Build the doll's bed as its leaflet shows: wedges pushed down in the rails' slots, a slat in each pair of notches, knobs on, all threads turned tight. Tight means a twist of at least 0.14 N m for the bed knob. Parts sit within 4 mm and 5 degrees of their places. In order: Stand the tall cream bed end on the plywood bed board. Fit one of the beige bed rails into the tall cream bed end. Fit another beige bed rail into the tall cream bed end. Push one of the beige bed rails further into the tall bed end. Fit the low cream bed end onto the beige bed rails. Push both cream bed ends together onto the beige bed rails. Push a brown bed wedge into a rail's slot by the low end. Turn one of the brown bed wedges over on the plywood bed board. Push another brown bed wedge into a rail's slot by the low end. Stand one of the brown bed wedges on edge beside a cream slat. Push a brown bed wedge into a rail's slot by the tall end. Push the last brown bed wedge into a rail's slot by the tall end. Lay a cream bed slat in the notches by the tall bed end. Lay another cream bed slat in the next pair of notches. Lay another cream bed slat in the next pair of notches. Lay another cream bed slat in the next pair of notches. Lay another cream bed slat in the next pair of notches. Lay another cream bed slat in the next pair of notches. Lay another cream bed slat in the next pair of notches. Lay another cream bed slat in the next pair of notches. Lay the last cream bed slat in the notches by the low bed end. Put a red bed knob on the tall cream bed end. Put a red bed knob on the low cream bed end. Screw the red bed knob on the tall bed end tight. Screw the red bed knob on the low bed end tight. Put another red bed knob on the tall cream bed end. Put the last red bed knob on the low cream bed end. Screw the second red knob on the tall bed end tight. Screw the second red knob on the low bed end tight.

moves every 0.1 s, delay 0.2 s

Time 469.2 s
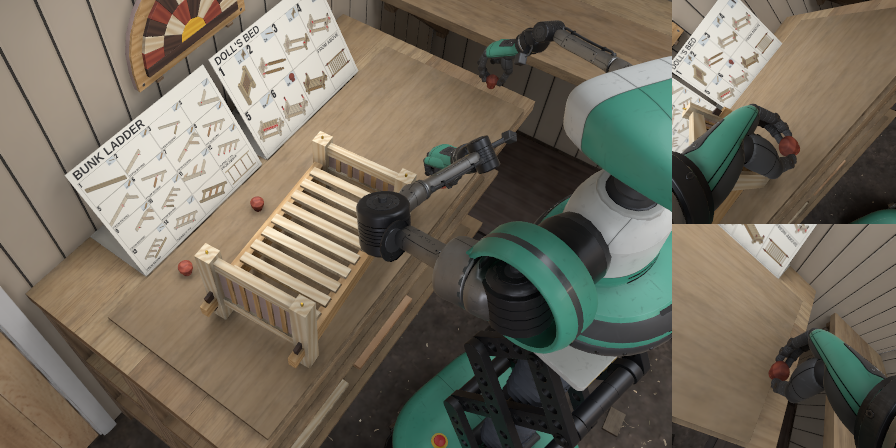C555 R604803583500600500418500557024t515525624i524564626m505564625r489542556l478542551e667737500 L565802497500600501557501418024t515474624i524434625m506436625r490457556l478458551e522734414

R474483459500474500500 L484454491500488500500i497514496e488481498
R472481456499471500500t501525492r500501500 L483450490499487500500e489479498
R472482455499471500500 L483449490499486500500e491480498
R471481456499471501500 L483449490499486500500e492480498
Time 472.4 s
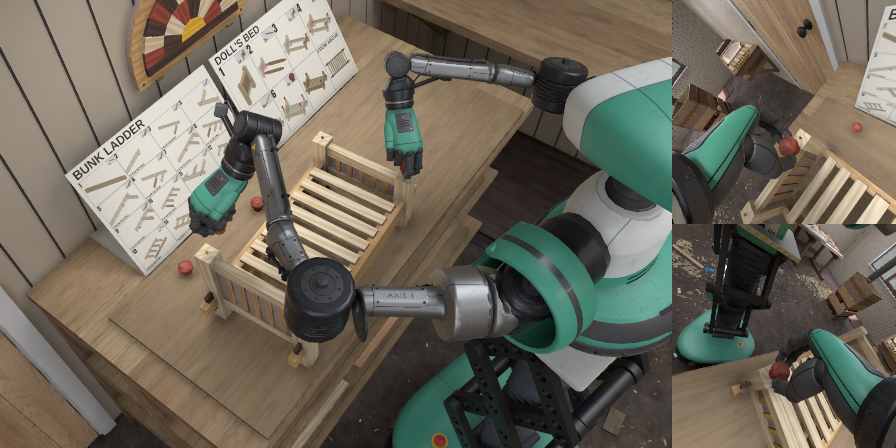C555 R539769478501600501518501402024t514525624i524564626m505565625r490543556l478542551e612726494 L444743421500600499581500558024t515475624i523435625m506436625r490457556l478458551e495698356

L496520497
L499513500
hold
hold
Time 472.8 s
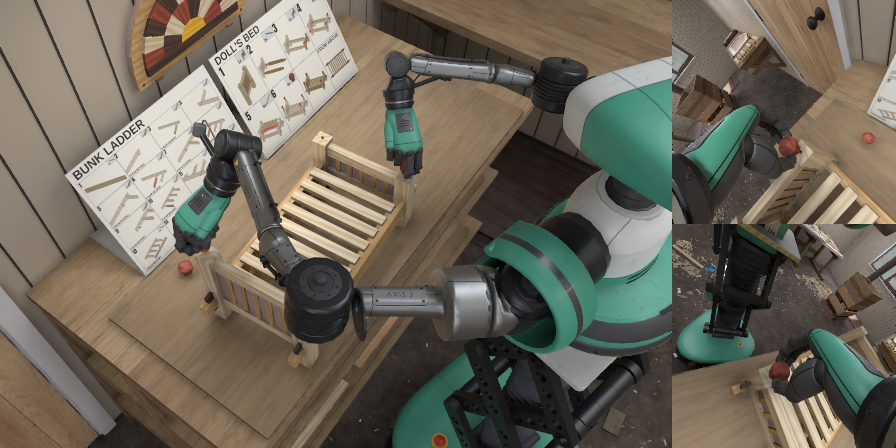C555 R539769478501600501518500402024t514525624i524564626m506564625r490543556l478542551e612726494 L437752417500600499577501564024t515475624i523435625m506436625r490457556l478458551e495700357

L501499500
hold
hold
R501500500499500501500 L501500500501500500500
R501500501t503525492i497485495m500489496 L502500501
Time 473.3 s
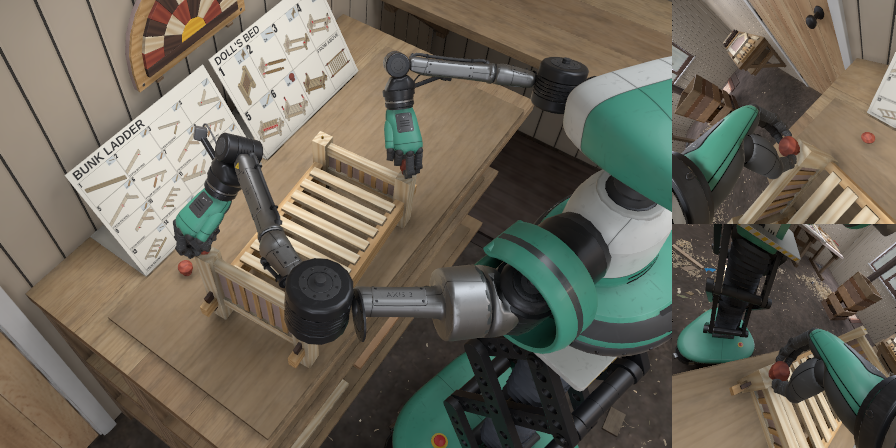C555 R539769478501600501518500402024t514525624i524564625m507564625r490543556l478542551e612726494 L437753417500600499577501564024t515475624i523435625m506436625r490457556l478458551e495700357

R501501501500500501500 L502502501
R500503500 L502504500
R500505500 L501505500
R500504500 L500504500
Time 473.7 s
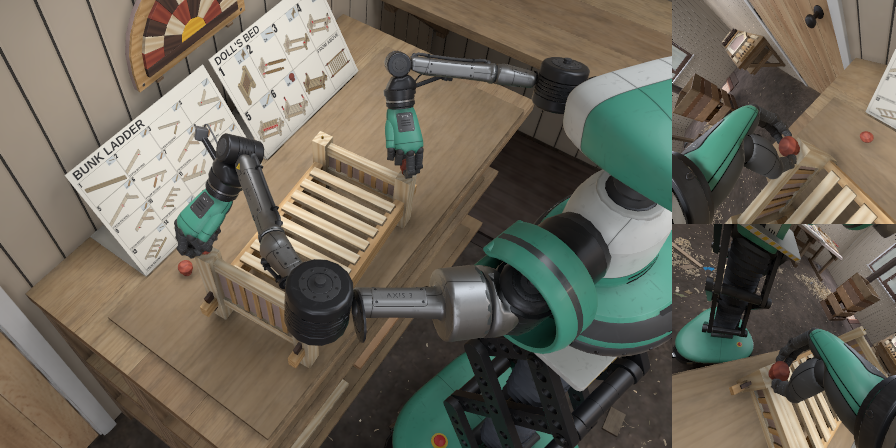C555 R539770479500600500518500402025t515525624i524564626m507565625r490543556l478542551e613726494 L438754418500600500577500564024t515475624i523435625m506436625r490457556l478458551e495700357

R500503500 L500503500
R500503500 L500502500
hold
hold
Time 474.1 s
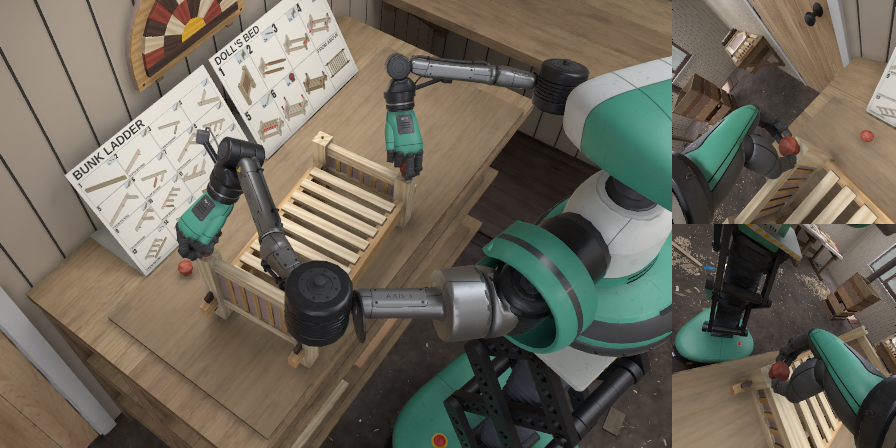C555 R539771478500600500518500402025t515525624i524564626m507565625r490543556l478542551e613727494 L438755418499600500577500564024t515475624i523435625m506436625r490457556l478458551e495701357

R501501500500505500500t504527491m499488495 L500501500500504500500t502474492i498515495
R501501500500510500500t504528491i498483495m499487495 L499501500500510500500t502473491i498516495
R501500500500517500500 L499501500500518500500
R500500500500523500500i497483494 L499501500500524500500m500511496
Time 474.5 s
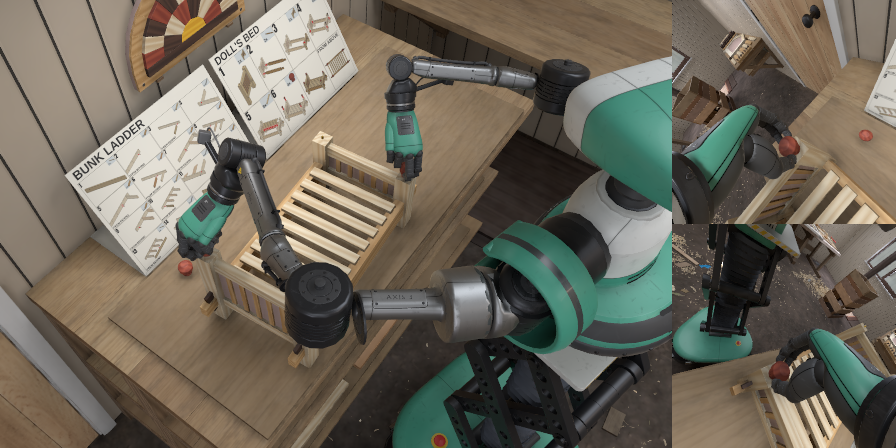C555 R539771478500600500513500401025t514525624i523564626m506565625r490543556l478542551e614727494 L438755418499600500580501560024t515475624i523435625m506436625r490457556l478458551e495701356

R500501500500528500500e526505512 L499501500500527500500
R500501500500530500500 L499501500500530500500
R500501501499533500500 L499501500500533500500
R500501501499535500500 L499501500500535500500
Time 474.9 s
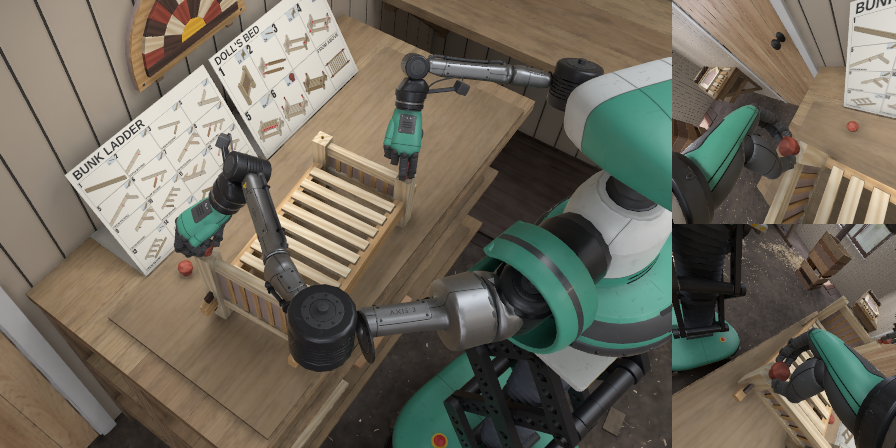C555 R539771478500600501478501402024t515525624i523564626m506564625r490543556l478542551e622730498 L438755418499600500596501529024t514475624i524435625m506436625r490457556l478458551e496702348

R500501501500539500500 L500501500501539499500
R500501501500544500500 L500501501501544499500
R500501501500547500500e530496507 L500502501500547500500
R500501501500547500500 L500502501500548501500
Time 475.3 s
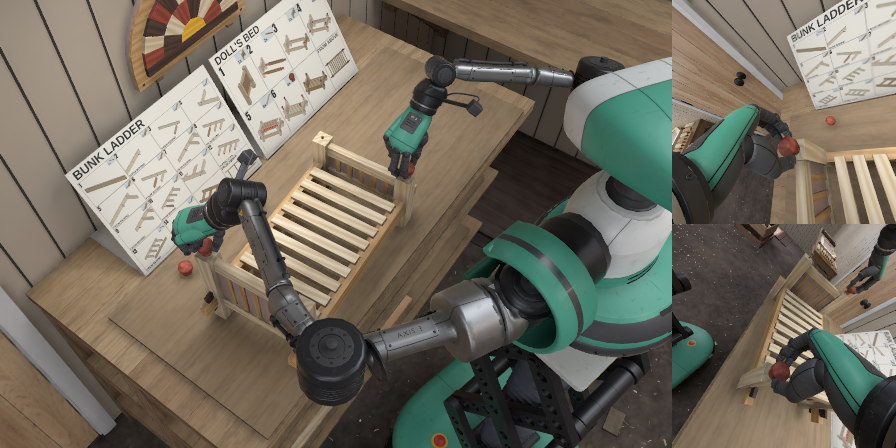C555 R539772478500600501431500428025t515525624i523564626m506564625r490543556l478542551e635732502 L438755418500600500597500476024t514475624i524435625m506436625r490457556l478458551e499705336

R500501501499546500500 L500502500501547500500
R500501501499545500500 L501501500501545500500
R500501501500545500500 L501502500500545500500e494498511
R500501501500546500500 L501502500500545500500t504473491
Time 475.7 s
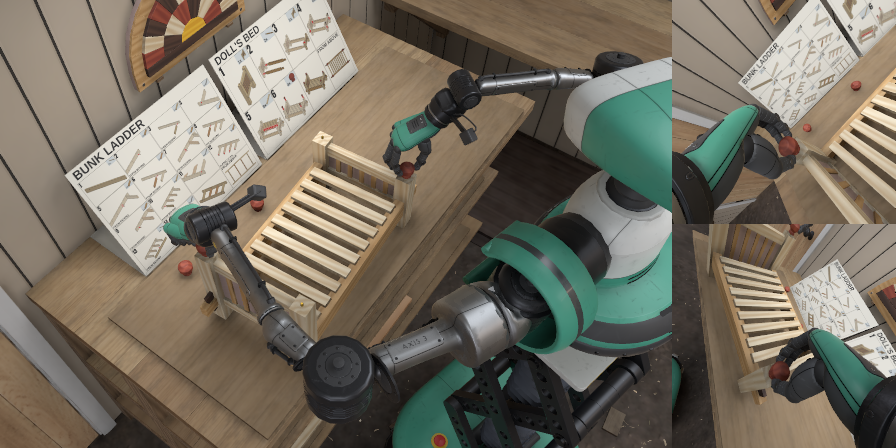C555 R539772478500600500401500487024t515525624i523564626m506564625r490543556l478542551e644731504 L438755418500600500559500419024t514475624i524435625m506436625r490457556l478458551e502706330

R500501501500547499500 L501501500500547500500
R500501501500548499500 L501502500500549500500e486498541
R500501500501547499500 L501502500500548500500
R501501500501543499500e465508486 L501501500500543500500
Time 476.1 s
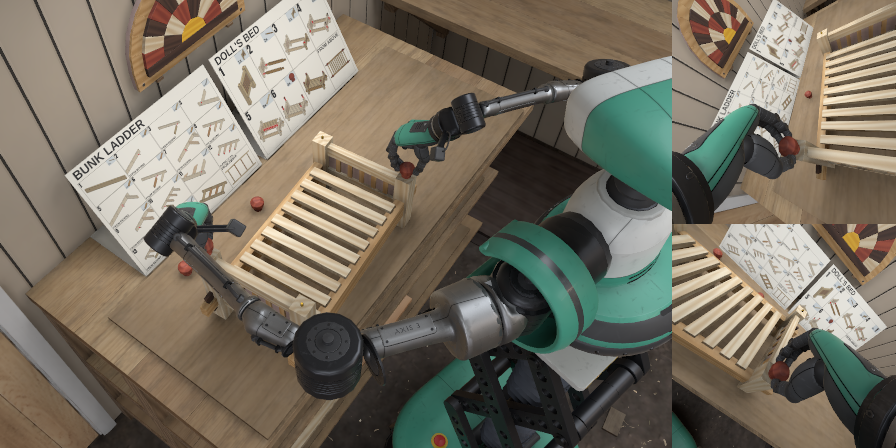C555 R539772479500600499415500553024t516524624i523564626m506564625r490543556l478542551e640734502 L438756418499600500496500400024t514475624i524435625m506436625r490457556l478458551e498706339

R501501500500538499500 L500502500500539500500
R501501500500527499500 L501502500500528500500
R500501500501512499500
L501502499499503500500
